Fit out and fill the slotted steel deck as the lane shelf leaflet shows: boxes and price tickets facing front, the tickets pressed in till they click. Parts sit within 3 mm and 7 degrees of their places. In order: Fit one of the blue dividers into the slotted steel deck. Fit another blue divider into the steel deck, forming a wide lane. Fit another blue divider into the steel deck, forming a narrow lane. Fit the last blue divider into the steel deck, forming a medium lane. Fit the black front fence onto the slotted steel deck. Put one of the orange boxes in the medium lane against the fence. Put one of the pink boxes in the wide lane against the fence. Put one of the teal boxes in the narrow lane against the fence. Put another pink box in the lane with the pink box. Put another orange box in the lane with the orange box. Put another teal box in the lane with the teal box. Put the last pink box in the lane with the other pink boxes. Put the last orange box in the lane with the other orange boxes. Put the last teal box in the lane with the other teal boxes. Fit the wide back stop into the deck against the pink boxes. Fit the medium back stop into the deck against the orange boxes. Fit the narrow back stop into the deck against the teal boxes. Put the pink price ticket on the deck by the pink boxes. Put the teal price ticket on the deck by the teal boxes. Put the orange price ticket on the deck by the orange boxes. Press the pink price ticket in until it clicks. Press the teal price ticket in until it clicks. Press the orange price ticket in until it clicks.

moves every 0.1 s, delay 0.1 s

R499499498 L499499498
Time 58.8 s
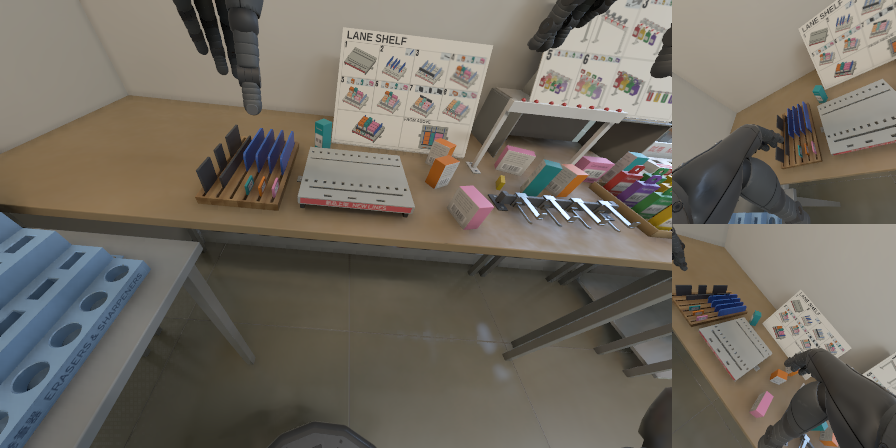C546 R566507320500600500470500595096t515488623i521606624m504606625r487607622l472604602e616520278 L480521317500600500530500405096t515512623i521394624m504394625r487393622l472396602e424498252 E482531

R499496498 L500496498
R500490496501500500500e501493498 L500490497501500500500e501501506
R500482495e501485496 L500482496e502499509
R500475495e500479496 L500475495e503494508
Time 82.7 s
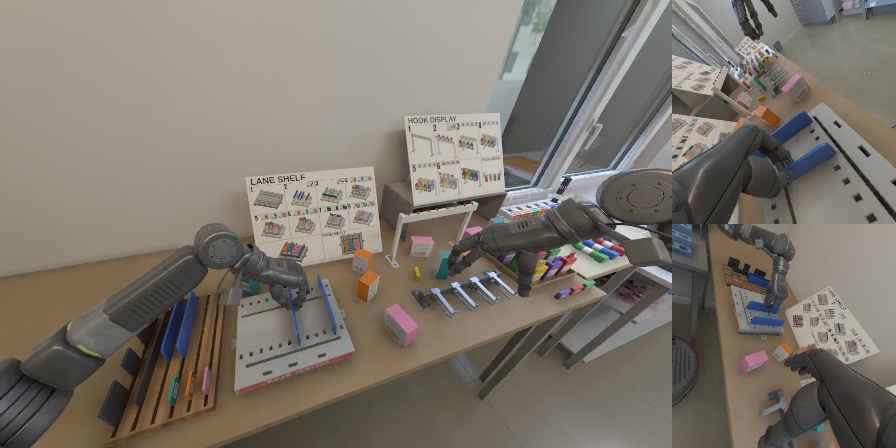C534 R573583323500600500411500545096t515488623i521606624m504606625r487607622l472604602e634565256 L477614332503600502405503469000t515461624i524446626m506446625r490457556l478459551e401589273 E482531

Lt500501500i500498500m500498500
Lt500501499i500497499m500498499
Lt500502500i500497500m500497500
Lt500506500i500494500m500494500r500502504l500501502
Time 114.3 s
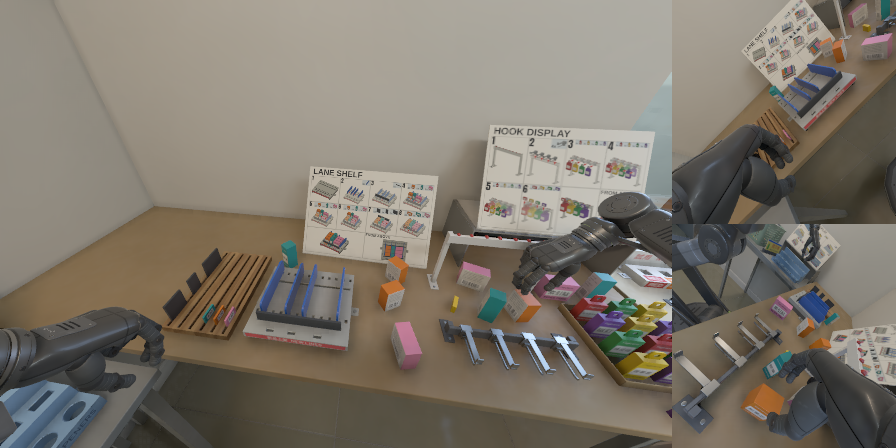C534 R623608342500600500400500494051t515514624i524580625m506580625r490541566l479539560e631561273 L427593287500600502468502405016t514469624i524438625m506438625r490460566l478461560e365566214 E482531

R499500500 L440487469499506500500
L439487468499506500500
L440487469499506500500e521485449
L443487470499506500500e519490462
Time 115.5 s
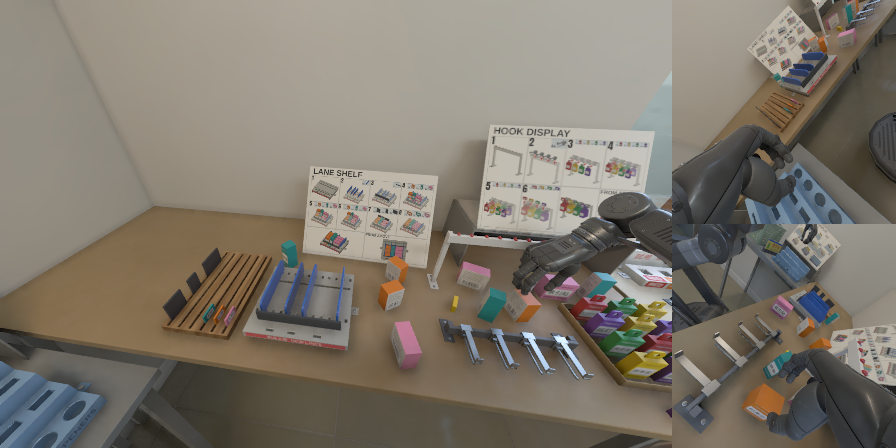C534 R623608341500600500400500494051t515514624i524580625m506580625r490541566l479539560e631561273 L384583264501600500454500411016t514469624i524438625m506438625r490460566l478461560e377553169 E482531

hold
hold
R500500502 L499501502
hold
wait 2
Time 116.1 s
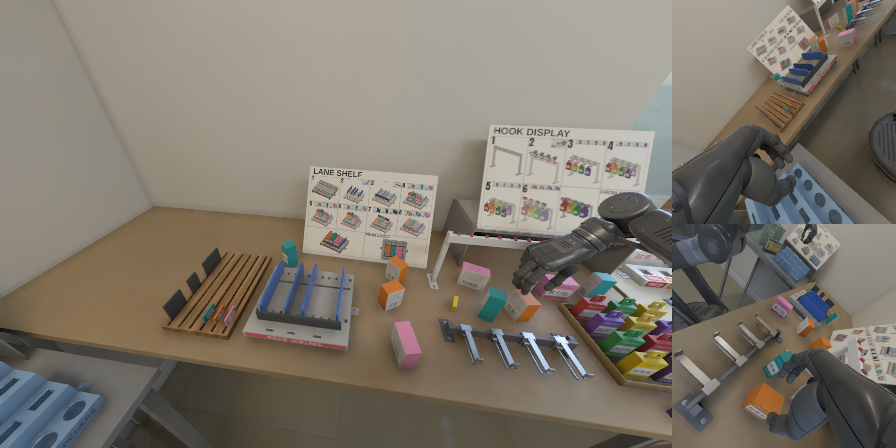C534 R624608342500600500400500494051t515514624i524580625m506580625r490541566l479539560e631561274 L384583264500600500454500411016t514469624i524438625m506438625r490460566l478461560e377553170 E482531

R499505501500501500500
R499511502500503500500
R499518501
R499521501500502500500
R499519501
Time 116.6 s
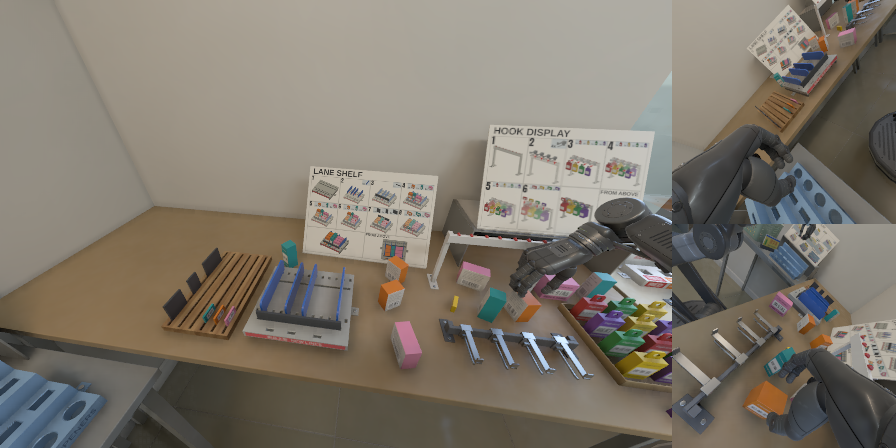C534 R624613342500600500400500497051t515514624i524580625m506580625r490541566l479539560e631561273 L384583264500600500454500411016t514469624i524438625m506438625r490460566l478461560e377553170 E482531

R499513501t500503500i500497500m500497500
R499506501t500509500i500492500m500492500
Rt500512500i500488500m500488500
Rt500511500i500488500m500488500
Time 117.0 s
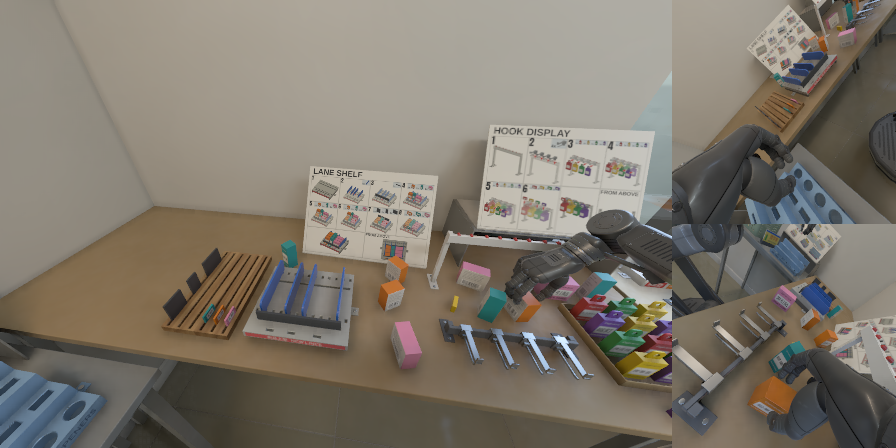C534 R624618342500600500400500497045t515517624i524577625m506576625r490541566l479539560e631562273 L384583264500600500454500411016t514469624i524438625m506438625r490460566l478461560e377553170 E482531

Rt500501500i500499500m500499500
Rt500506499i499499499m500499499r500500499l500500499
Rt501512497i499497499m500497498r500500497l500500497
Rt501513497i499495499m500495498l501500497
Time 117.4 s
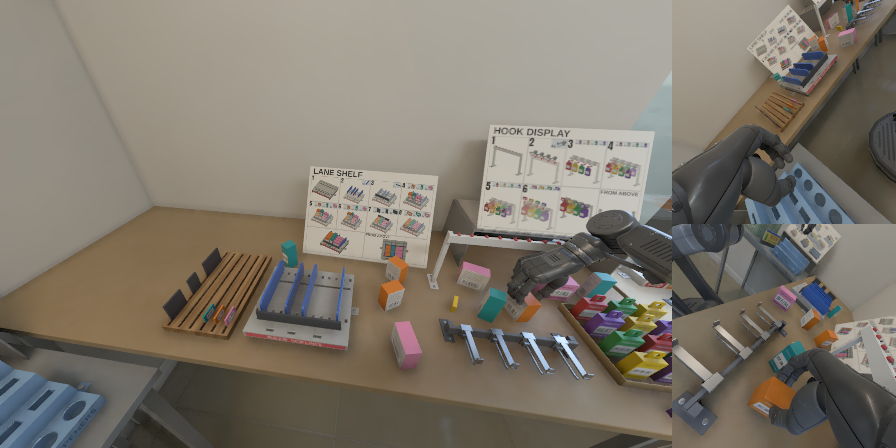C534 R624618342500600500400500498033t515522624i524570625m506570625r490541566l479539560e631562274 L384583264500600500454500411016t514469624i524438625m506438625r490460566l478461560e377553170 E482531

Rt501513497i499492499m500492498r500500497
Ri499491498r500500497l501501498
Rl500500498
R499495501t501513497r500500497l500500498
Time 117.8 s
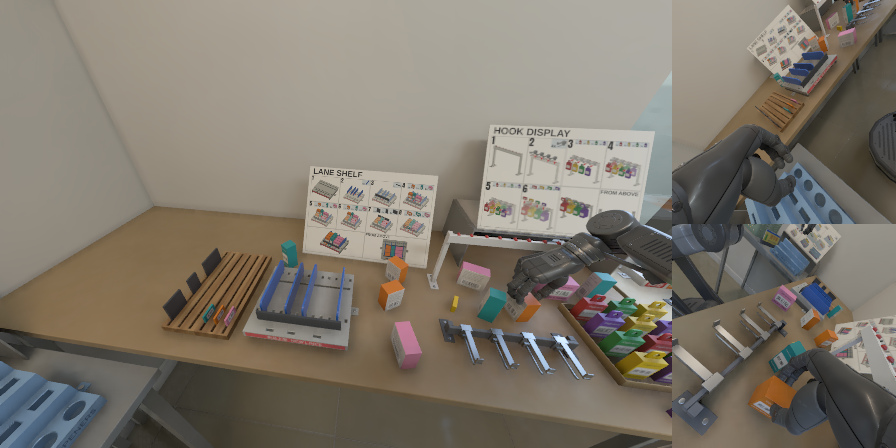C534 R624618342500600500400500498030t515524624i523570625m507570625r490540562l479540556e631562273 L384583264500600500454500411016t514469624i524438625m506438625r490460566l478461560e377553170 E482531

R499490501i500493499r500500497l500500498
R499480501
R499470500r500501497l500501498
R499455501
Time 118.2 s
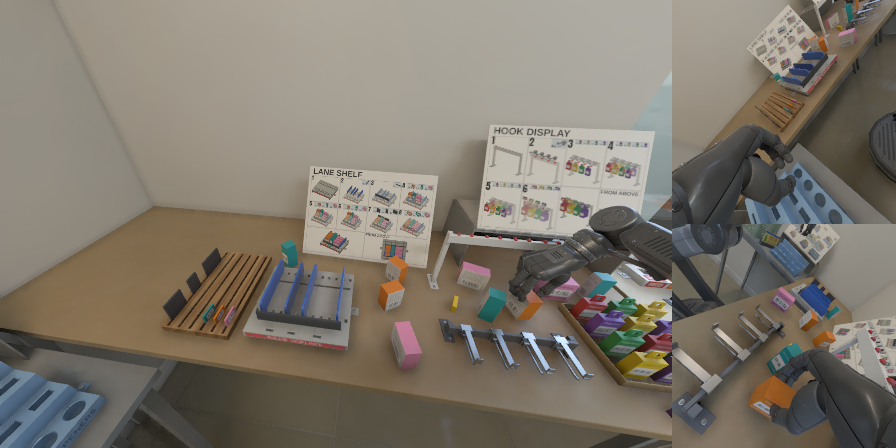C534 R624615342500600500400500498030t515524624i524569626m507569625r490540559l479540554e631561273 L384583264500600500454500411016t514469624i524438625m506438625r490460566l478461560e377553170 E482531

R497444501500501499500
R485445500499504499500i499493498r499501499l500501499
R471456499499509500500
R452473499499515500500
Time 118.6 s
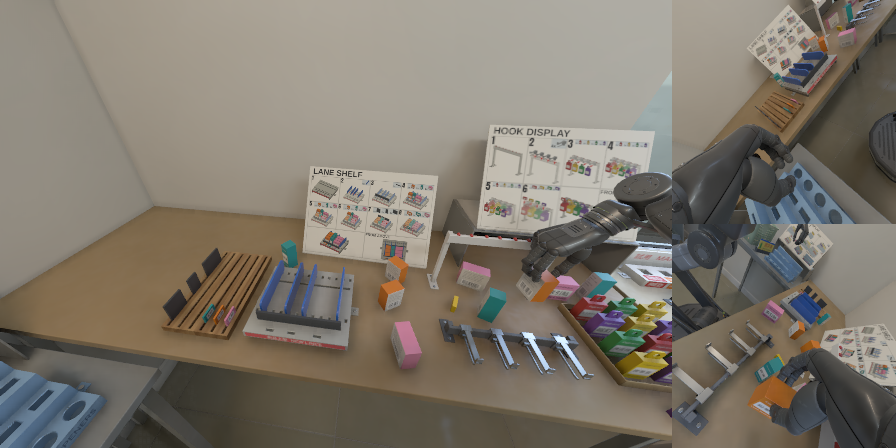C534 R622595342500600501400500500030t515524624i524569626m507569625r490541557l478541552e631560273 L384583264500600500454500411016t514469624i524438625m506438625r490460566l478461560e377553170 E482531

R439488499500519500500e506508481 Le500500499
R431497498500521500500
R430500498500522501500
R430501498500522501500
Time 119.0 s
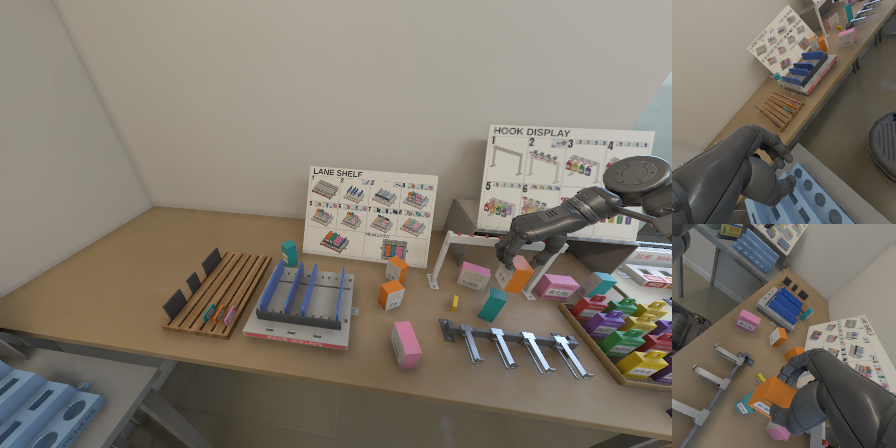C534 R601588341501600500403501523030t515524624i524569625m507569625r490542556l478542552e633562267 L384583264500600500454500411016t514469624i524438625m506438625r490460566l478461560e377553170 E482531

R429500498500522501500
R429500498500522501500
R429500498500522501500
R430500498501522501500
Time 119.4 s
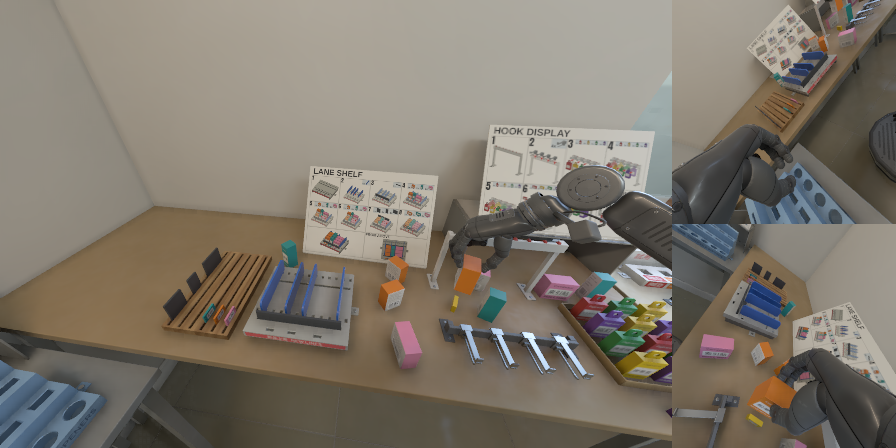C534 R573588340501600499414501551030t515524624i524569625m507569625r490542556l478542552e633562268 L384583264500600500454500411016t514469624i524438625m506438625r490460566l478461560e377553170 E482531

R430500499501522501500
R430500498500522501500
R430500498500522501500e470481557 Le500501500
R429500498500522501500
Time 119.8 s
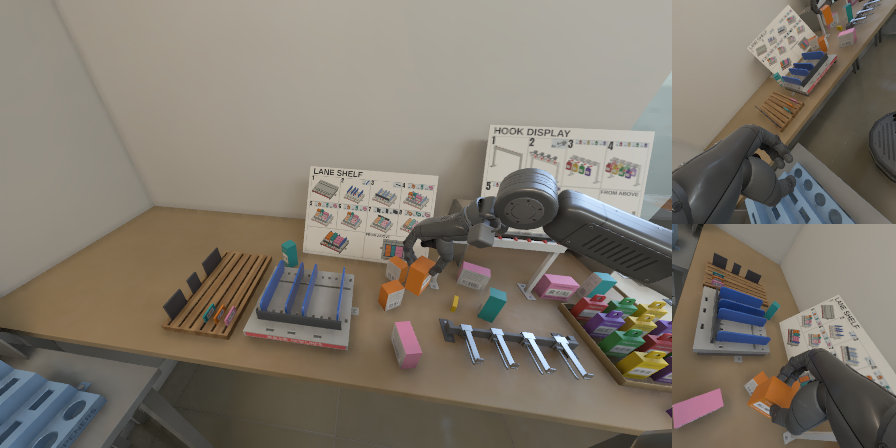C534 R546588339501600500432501574030t515524624i524569625m507569625r490542556l478542552e627558282 L384583264500600500454500411016t514469624i524438625m506438625r490460566l478461560e377553170 E482531

R431499499500522501500
R430500498500522501500
R431499498500522500500e426475558
R430499498500523500500e416473550
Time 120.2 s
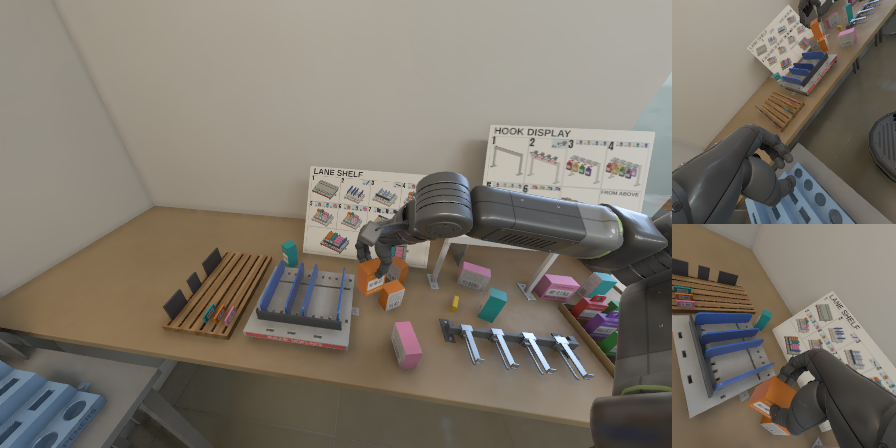C534 R515589337500600500460500592030t515524624i524569625m507569625r490542556l478542552e600547313 L384583264500600500454500411016t514469624i524438625m506438625r490460566l478461560e378553170 E482531

R431499498500523500500
R431500497500522501500
R432499497500521501500
R436502497500520501500
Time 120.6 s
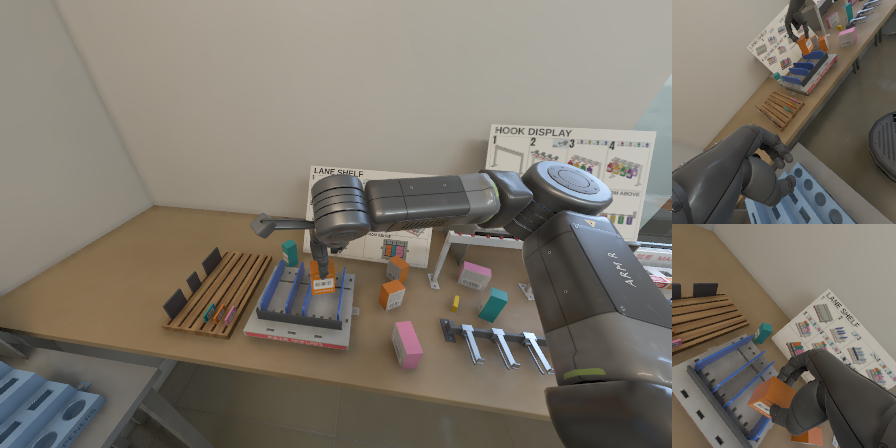C534 R492588337501600499486501599030t515524624i524569625m507569625r490542556l478542552e574540323 L384583264501600500454500411016t514469624i524438625m506438625r490460566l478461560e378553170 E482531

R443506497501519500500e424497501
R461511497501513500500e446502498
R480513498501507500500e470504498
R495510500500502501500e492504500
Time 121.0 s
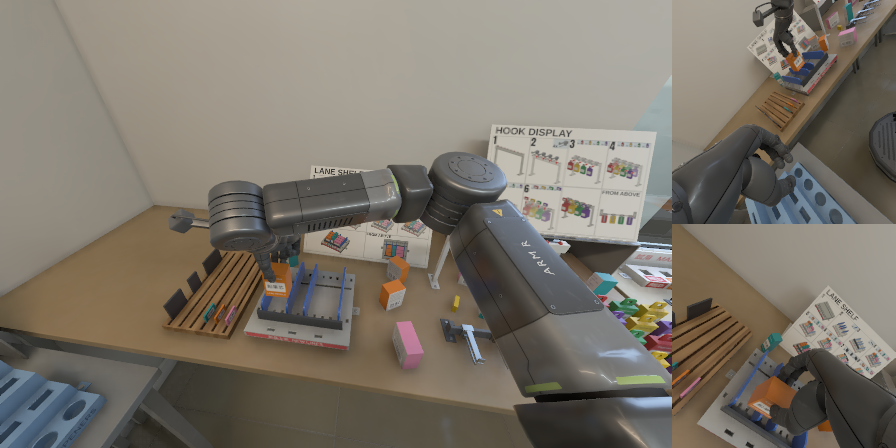C534 R469591335501600500511500599030t515524624i524569625m507569625r490542556l478542552e545539325 L384583264501600500454500411016t514469624i524438625m506438625r490460566l478461560e379553170 E482531

hold
hold
hold
hold
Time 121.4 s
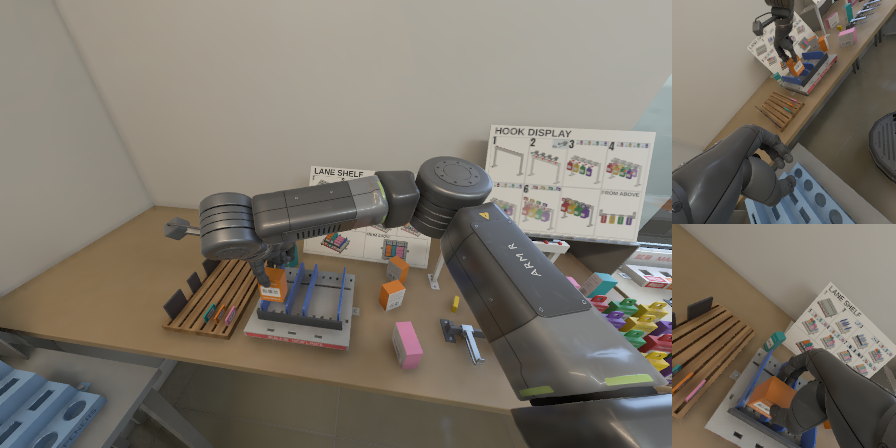C534 R467594336500600500513500599030t515524624i524569625m507569625r490542556l478542552e542541325 L385583264501600500454500411016t514469624i524438625m506438625r490460566l478461560e378553170 E482531

hold
hold
R503499499
hold
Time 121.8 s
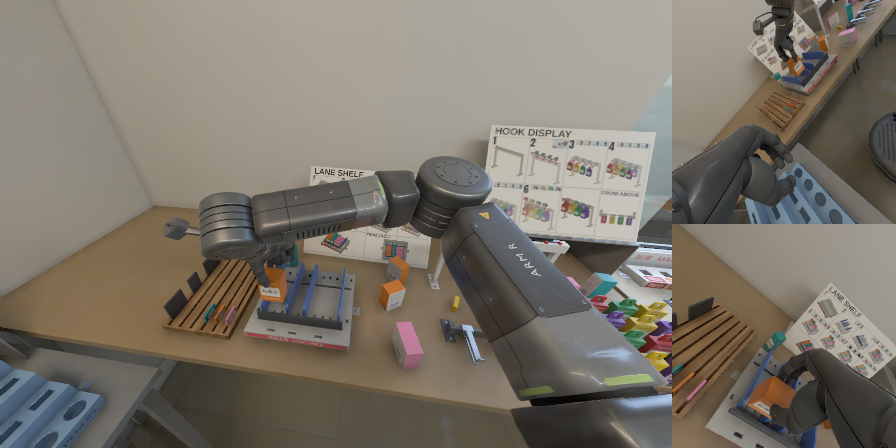C534 R467594335500600500513500599030t515524624i524569625m507569625r490542556l478542552e542541325 L384583264501600500454500411016t514469624i524438625m506438625r490460566l478461560e378553170 E482531

hold
hold
R501504501
R501509502500501499500
R502513502
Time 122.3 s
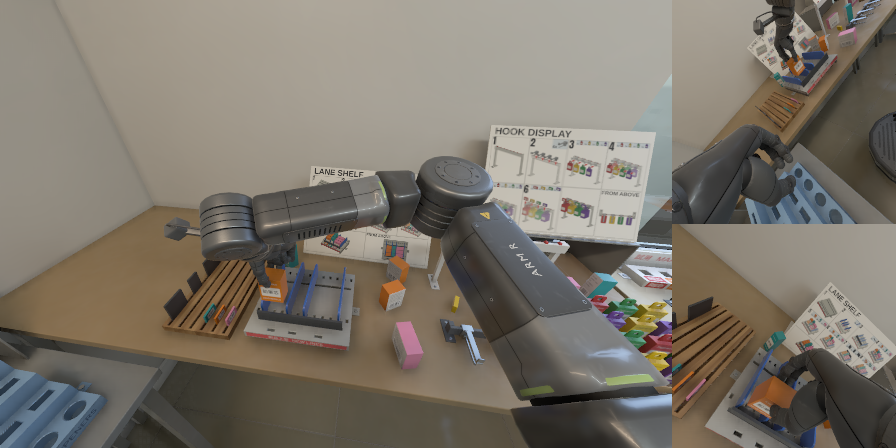C534 R468595335500600500513500599030t515524624i524569625m507569625r490542556l478542552e542542325 L384583264501600500454500411016t514469624i524438625m506438625r490460566l478461560e378553170 E482531

R501511501
R501507500
hold
hold
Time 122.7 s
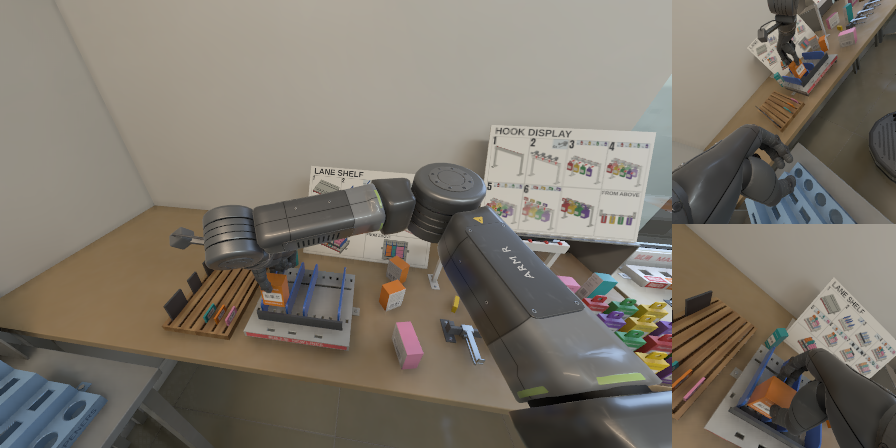C534 R468599336501600500514500599030t515524624i524569625m507569625r490542556l478542552e542543326 L384583264501600500454500411016t514469624i524438625m506438625r490460566l478461560e378553170 E482531

hold
R501505499500499501500
R501512498
R501518497
R500519497
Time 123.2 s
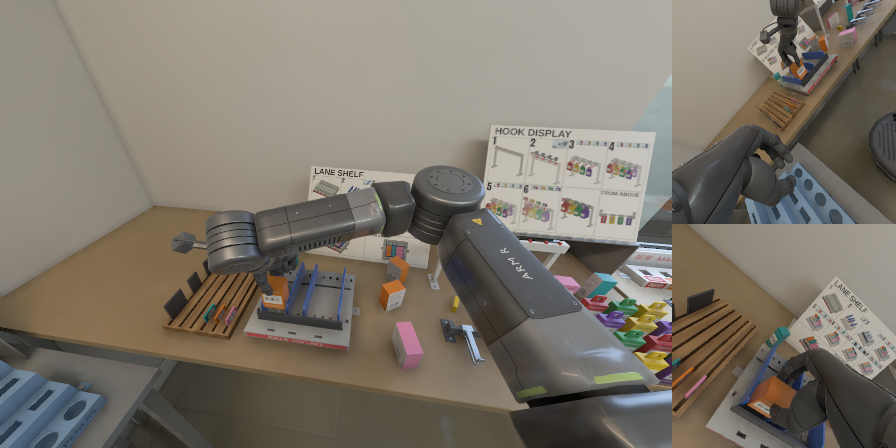C534 R468602335500600500513500599030t515524624i524569625m507569625r490542556l478542552e542546326 L384583264501600500454500411016t514469624i524438625m506438625r490460566l478461560e378553170 E482531

R500517497
R501512499t501510498i499495499m499494498r500501499
R502506500t500503500i500498500m500498500r500501500
Rt500499500i500501500m500501500r500499500
